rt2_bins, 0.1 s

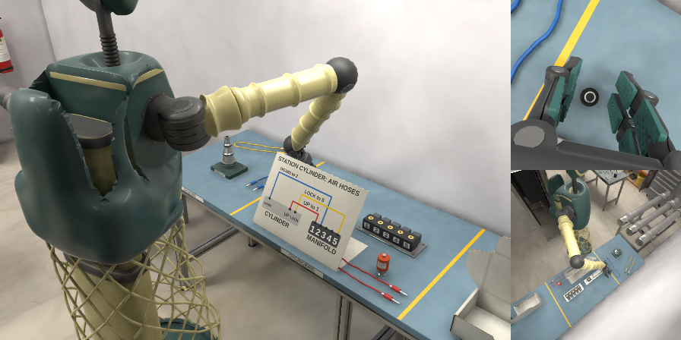R 791 -306 50, 55 -6 -83, -10 -99 1, 44. Base. Camera -861 -970 1099, 75 43 -50, 48 -88 -3

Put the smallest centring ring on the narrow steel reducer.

0 128 128 125 128 128 128 173 128 128 128
